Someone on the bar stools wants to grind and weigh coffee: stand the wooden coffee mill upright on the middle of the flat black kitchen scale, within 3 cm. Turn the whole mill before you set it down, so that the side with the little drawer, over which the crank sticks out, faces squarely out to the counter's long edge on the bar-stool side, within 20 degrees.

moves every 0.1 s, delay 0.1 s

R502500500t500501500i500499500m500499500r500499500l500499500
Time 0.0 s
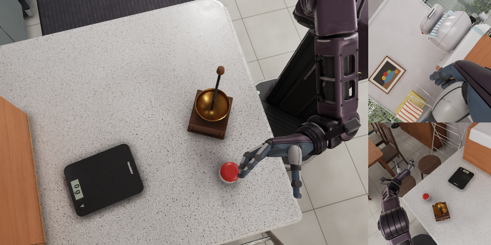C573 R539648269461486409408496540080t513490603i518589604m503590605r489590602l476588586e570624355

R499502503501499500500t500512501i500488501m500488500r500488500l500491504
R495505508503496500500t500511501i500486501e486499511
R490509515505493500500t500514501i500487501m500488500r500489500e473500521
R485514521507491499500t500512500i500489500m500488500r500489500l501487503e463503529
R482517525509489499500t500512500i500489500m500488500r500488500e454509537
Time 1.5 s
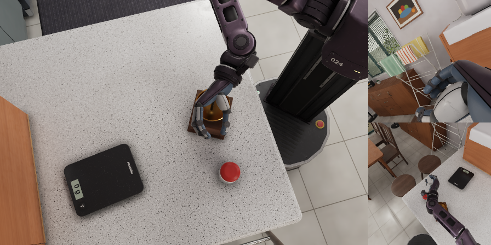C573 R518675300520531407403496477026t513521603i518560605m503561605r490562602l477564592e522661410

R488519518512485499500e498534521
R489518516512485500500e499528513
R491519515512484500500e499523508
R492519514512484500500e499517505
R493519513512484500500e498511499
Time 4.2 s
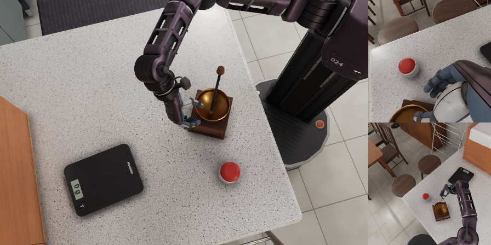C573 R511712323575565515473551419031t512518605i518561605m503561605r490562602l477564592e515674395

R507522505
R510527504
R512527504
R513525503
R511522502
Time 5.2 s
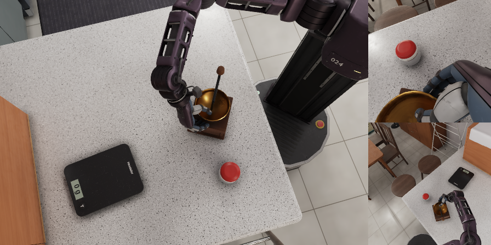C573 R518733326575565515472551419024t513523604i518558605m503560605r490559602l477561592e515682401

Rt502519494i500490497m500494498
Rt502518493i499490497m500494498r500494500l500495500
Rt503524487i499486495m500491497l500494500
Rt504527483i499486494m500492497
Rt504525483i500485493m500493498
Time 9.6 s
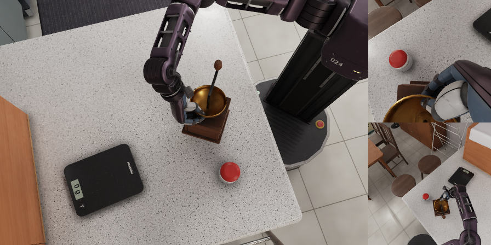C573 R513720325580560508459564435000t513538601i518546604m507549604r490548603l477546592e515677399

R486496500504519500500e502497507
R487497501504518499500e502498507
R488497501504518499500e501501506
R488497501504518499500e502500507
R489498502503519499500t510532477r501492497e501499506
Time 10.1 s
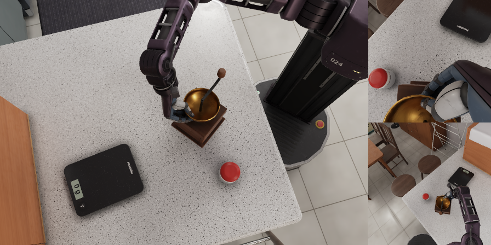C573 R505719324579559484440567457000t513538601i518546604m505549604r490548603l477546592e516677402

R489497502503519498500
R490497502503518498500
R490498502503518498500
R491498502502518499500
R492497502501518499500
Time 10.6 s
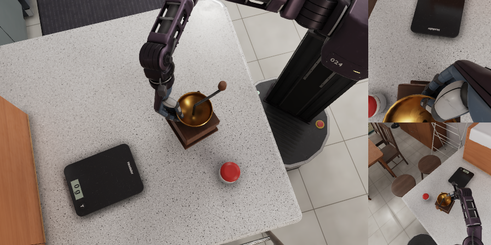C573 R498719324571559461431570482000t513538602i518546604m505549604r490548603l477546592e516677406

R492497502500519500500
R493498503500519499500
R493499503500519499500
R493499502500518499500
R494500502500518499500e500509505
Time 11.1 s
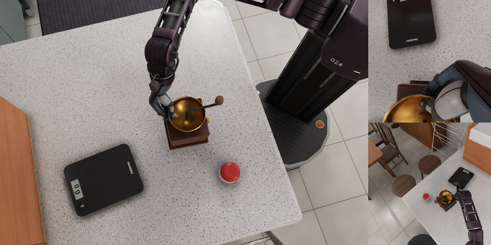C573 R492720324553559439429571507000t513538602i518546604m505549604r490548603l477546592e517679410

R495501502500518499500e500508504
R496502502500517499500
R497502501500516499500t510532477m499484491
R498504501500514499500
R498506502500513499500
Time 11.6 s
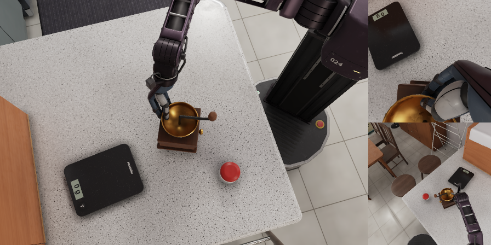C573 R488722324531559426435570529000t513538602i518546604m505549604r490548603l477546592e517682412

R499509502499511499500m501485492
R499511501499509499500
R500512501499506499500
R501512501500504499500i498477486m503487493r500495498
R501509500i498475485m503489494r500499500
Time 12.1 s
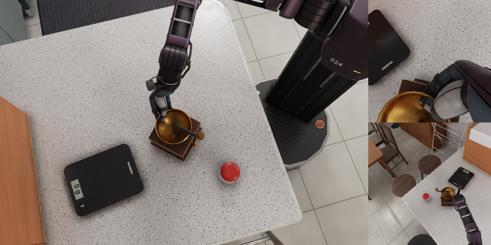C573 R486728324517559421442571540000t518538601i518548605m501548604r490544602l477546592e517683412

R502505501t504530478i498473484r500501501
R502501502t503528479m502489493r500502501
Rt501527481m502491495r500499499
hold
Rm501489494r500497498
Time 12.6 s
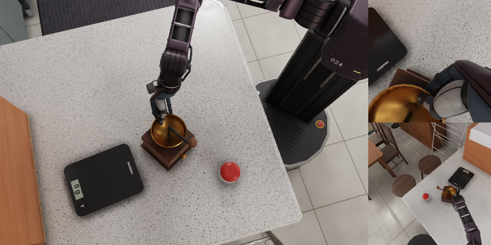C573 R486732324516560421443571542000t520540601i518549605m503547603r490544602l477546592e517683412

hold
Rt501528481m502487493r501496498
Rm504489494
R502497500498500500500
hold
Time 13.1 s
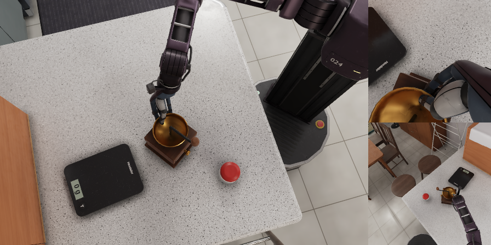C573 R486732324516560421443570542000t518540601i518549605m501548603r490542601l477546592e517684412

R502499500499500501500t500521488i499479490m501490496r500498499
Rt500507497i499494498m499496499r500499500
Rt500499500i500502500m499501500r500502500l500501500
R502499502499500499500t500497500i501504500m499503500r500504500l500504500
Rt500495500i501504500m500505500r500505500l500506500
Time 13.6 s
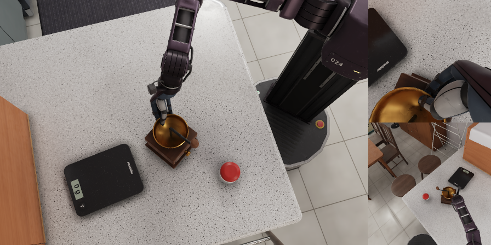C573 R486732324515560421442570542000t518539602i517552606m501549604r490543601l477546592e517684412

Rr500504500
hold
Rm500499500
R501499500t499490501i500506499m500504500r500510500l500509500
R501495502t497487502m501506500r500510501
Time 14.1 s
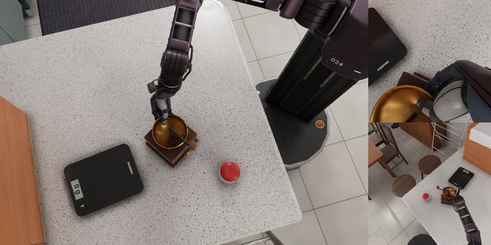C573 R486732324516559421442571541008t518534602i518556606m501553604r490548601l477552592e517684412

R500491504t496487502i500505500m501507501r500511501l500509500
R500486507500500501500t496491502m501504501r500507501l500505500
R499481511501500502500m501502501
R498476515502500503500
R498474518503500505500t499498500
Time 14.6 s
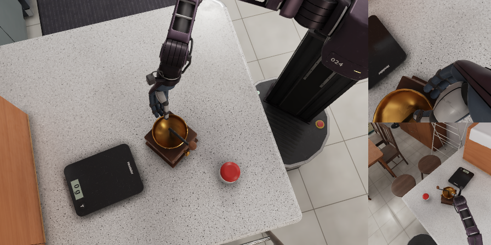C573 R485725328514560421441569542029t513519604i518561605m503561605r490561602l477563592e518684415

R498474520504500507500
R498477520505500508500
R499484515504500507500
R499490510503500505500
hold
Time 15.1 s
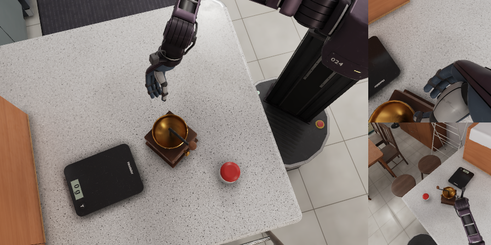C573 R483714338507567426433559546031t513517604i518561605m503561605r490561602l477563592e520686421

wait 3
R501499500
R501499499
R500500498
hold
hold
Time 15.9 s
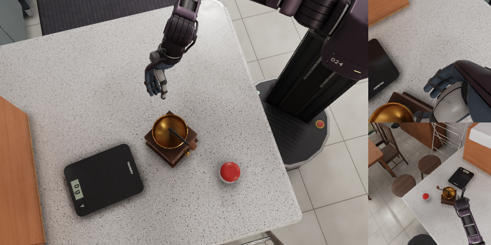C573 R483714339506567426433558547031t513517604i518561605m503561605r490561602l477563592e520686421

hold
R503499499498501498500
R505499498495501496500
R506500497493501493500
R507500496491502490500
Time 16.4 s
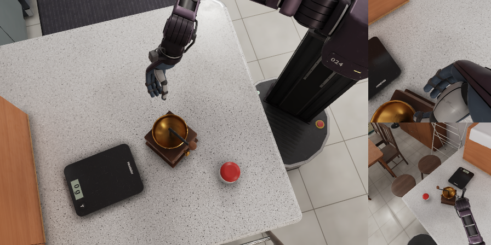C573 R484714338508563423436562545031t513517604i518561605m503561605r490561602l477563592e521687422

R508500496490503488500
R509500496489504487500
R509500496489504486500
R509500496489504485500
R509499496489505485500
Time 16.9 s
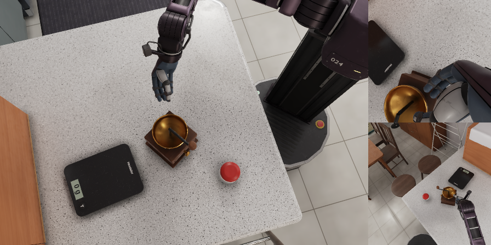C573 R488713335516544412456583534031t513517604i518561605m503561605r490561602l477563592e522689424

R509499496490505485500
R509499496491505485500
R508499496491505485500
R508499497491505485500
R507499497492506484500
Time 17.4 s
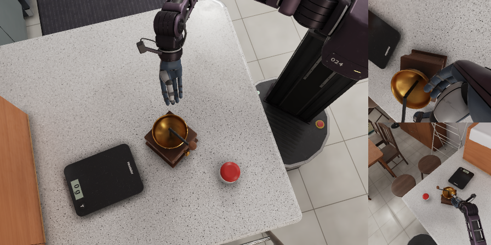C573 R492712333516523404484597520031t513517604i518561605m503561605r490561602l477563592e523691427

R507498497492506484500
R507498497492506484500
R507498497493506484500
R507498497493506484500
R507498498494506484500e503507503
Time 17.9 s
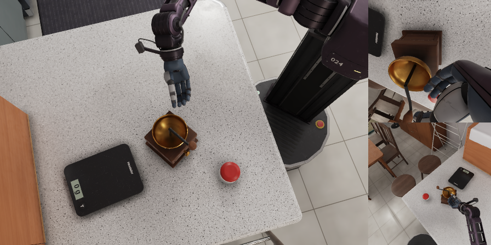C573 R495711332508505400516599506031t513517604i518561605m503561605r490561602l477563592e524693429

R506498498494506484500
R506497497494506484500
R506498498495506484500
R505498498495507484500
R505498498495507483500
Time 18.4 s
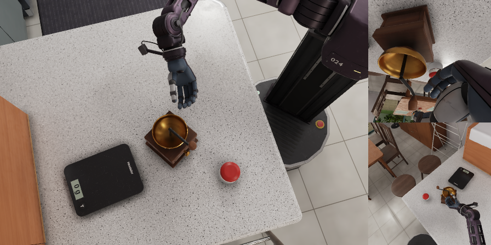C573 R497709331496493400545589492031t513517604i518561605m503561605r490561602l477563592e526696431

R505498498495506483500
R504498498496506483500
R504498498496507483500
R504498499496507483500e503507503
R504498499497507483500e503507503
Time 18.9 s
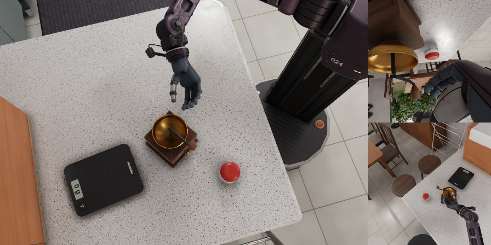C573 R499708330480488403569569478031t513517604i518561605m503561605r490561602l477563592e527698433

R503497498497506484500e503506503
R503498498497506483500
R503498499497507483500
R503498499497507483500
R502498499497507483500
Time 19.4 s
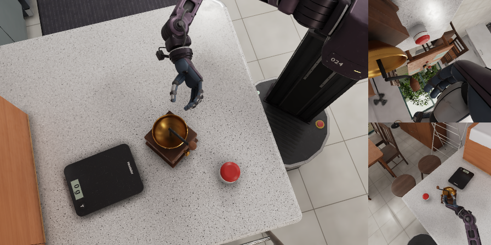C573 R499707330465492407583543465031t513517604i518561605m503561605r490561602l477563592e529700435

R502498499497507483500
R502498499498507483500
R502499499498506483500
R501499499498506483500
R501499499498507483500
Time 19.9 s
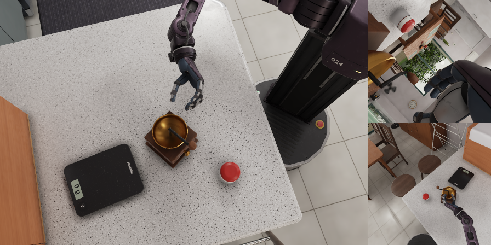C573 R499707330452501412587513453031t513517604i518561605m503561605r490561602l477563592e531701437

R501499499498507483500
R501499499498507483500
R501500499499507483500
R500500500499507483500
R500500500499507483500
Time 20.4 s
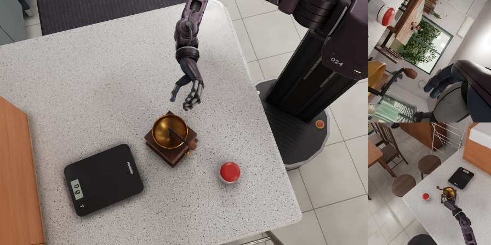C573 R499707330443516419580484441031t513517604i518561605m503561605r490561602l477563592e532701438

R501499499499507483500
R501500499499507483500
R500500499499507483500
R500501500499507483500
R500501500499508483500
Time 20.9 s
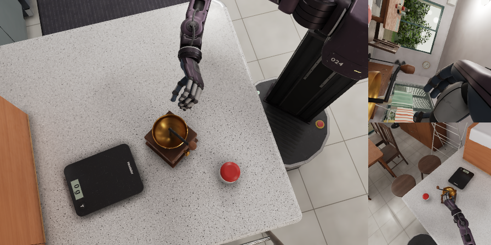C573 R498708330441533426562460432031t513517604i518561605m503561605r490561602l477563592e532699439

R500501500499508483500
R500501500500507483500
R499501500500507484500
R499502500500508484500
R500502500500508483500
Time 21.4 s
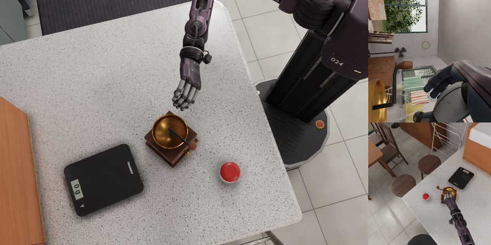C573 R498710331444551434536443426031t513517604i518561605m503561605r490561602l477563592e532694440

R500502500500508483500
R500502500500508483500
R500502500500508484500
R500503500500508484500
R500503501501508485500
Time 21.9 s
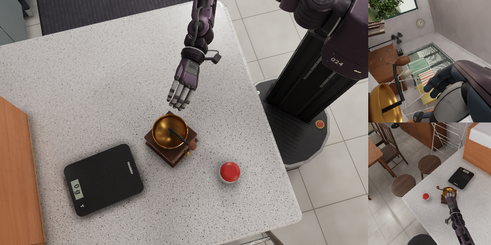C573 R497712331454567442505437423031t513517604i518561605m503561605r490561602l477563592e531689439

R500502501501507488500
R500501500500504493500
hold
hold
hold
R501500500500501497500
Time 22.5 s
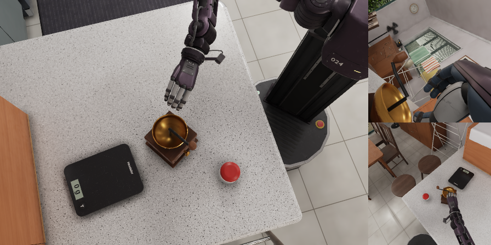C573 R497713332460574445490437423031t513517604i518561605m503561605r490561602l477563592e531688439

R501501500501503495500
hold
R501500499500501499500
hold
hold
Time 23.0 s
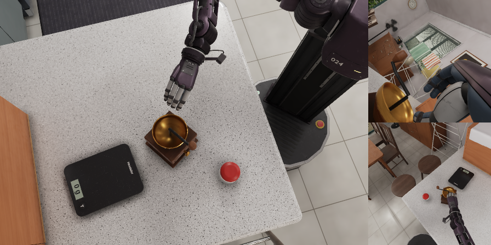C573 R497713332462576447484438423031t513517604i518561605m503561605r490561602l477563592e531687438

R499506497
R497513495
R496520493
R495525492
R495527491
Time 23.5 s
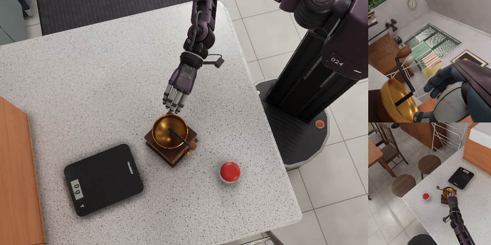C573 R496718331462576447484438423031t513517604i518561605m503561605r490561602l477563592e529689436

R495525491
R496521493
R497518494t500501500i500499500r500497500l500497500
R498513495t500509498i500495499m500498499
R499509497t500503500i500497500m500497500
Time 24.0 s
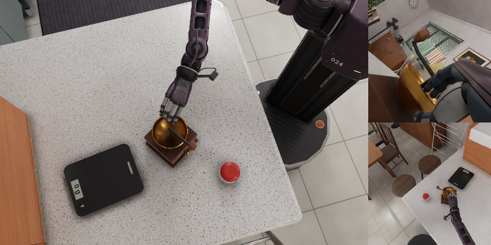C573 R493731327462576447484438423031t513517604i518561605m503561605r490561602l477563592e525693431

Rt501512498i500494499m500496499
R501500499t500498501i500501501m500501501
Rt501509498i500495499m500498499
Rt499500501i500497500m500496500r500495500l499496500
Ri500495500
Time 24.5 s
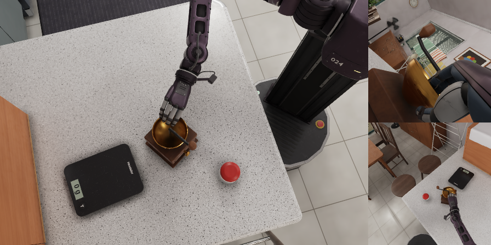C573 R493733326462576447484438423020t513525604i518557605m503558605r490558602l477560592e525693429

Rt499500502m500496501r500495500l500496500
Rt500502501i500497501m500496501r500495500l500494500
Rt500504500i500495500m500496500r500499500l500494500
Rt500506500i500495500m500495500l500494500
Rt500506500i500494500m500494500l500499499
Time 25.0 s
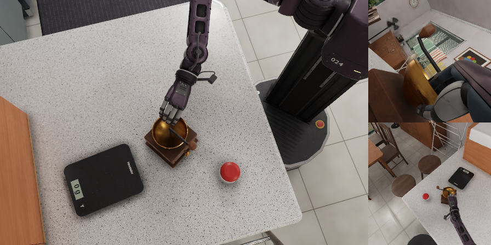C573 R493733326462576447485438423010t513528605i518551606m503551605r490553603l476554592e525693429

Rt500505500i500494500
Rt500500499i500494500m500494500
Rt501512495i499494497m501497498r500497499l501499500
Rt503529485i498485492m501492495r500495498
Rt507542472i498477486m501489493r500494498l501498500
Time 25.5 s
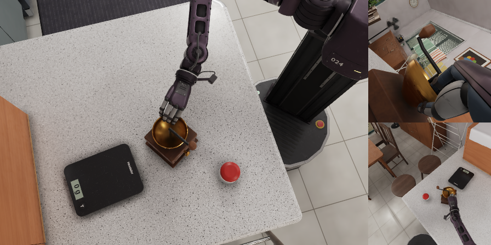C573 R493733326462576447484438423002t513531605i518545606m503546606r490553603l476553591e525693429

Rt507543469i499477486m501488493r500493498l501497499
Rt507541470i501478487l501496499
hold
Rr501492497
Rl502496499
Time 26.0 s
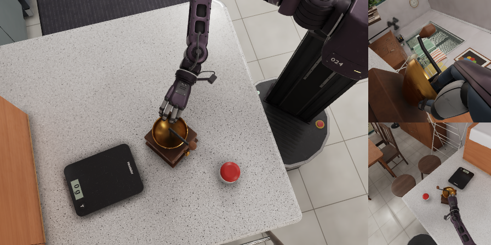C573 R493733326462576447485438423000t514534604i517544605m508545604r490553603l476553592e525693430

R501499500499501500500
R501497500496501500500
R501493500494500500500
R500488500492500501500
R502483501491500501500t505541470m497489494l501499500
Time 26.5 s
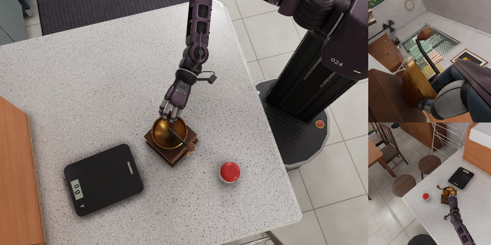C573 R492732326462572443485434426000t514534604i517543605m507545604r490552602l477550591e525694430

R503477501491500501500
R503475501493500501500i498479488m497489494
R503475501495500501500
R503480501
Ri498480489m499490495l500499500
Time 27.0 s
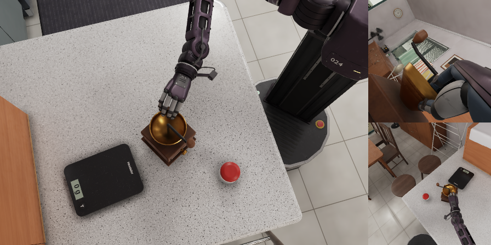C573 R492722326461566435486426434000t513533604i518543605m505544604r490553602l477550591e527695433

hold
hold
hold
R502495500498500501500
hold
